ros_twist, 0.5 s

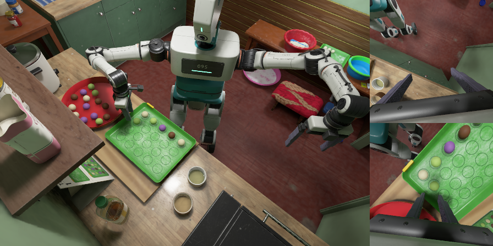R 347 -342 101, 0 0 -100, 100 6 0, 43. L 499 442 270, 0 0 -100, 0 100 0, 128. Base. Camera 918 -14 989, -53 -4 -85, -12 99 4

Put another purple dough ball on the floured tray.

right_twist: {linear: {x: -0.038, y: -0.213, z: 0.004}, angular: {x: 0.00, y: 0.01, z: 0.22}}
right_gripper: {position: 0.043}
left_twist: {linear: {x: 0.000, y: 0.000, z: 0.000}, angular: {x: 0.00, y: 0.00, z: 0.00}}
left_gripper: {position: 0.128}
cmd_vel: {linear: {x: 0.000, y: 0.000}, angular: {z: 0.000}}
